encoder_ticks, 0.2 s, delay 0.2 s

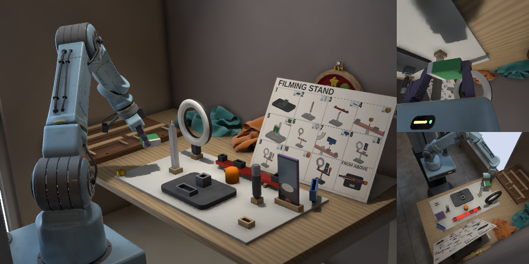R joints -52 48 -7 84 -38 52 72, 526 406 113, 34 -17 -92, 37 93 -4, 60. Torso joints 524. Base. Camera -407 -1090 738, 58 74 -33, 77 -63 -7
1460,2598,1971,3000,1619,2640,2866,60,524,0,0,2048

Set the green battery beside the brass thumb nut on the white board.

1415,2669,1940,3009,1649,2604,3008,50,524,0,0,2048
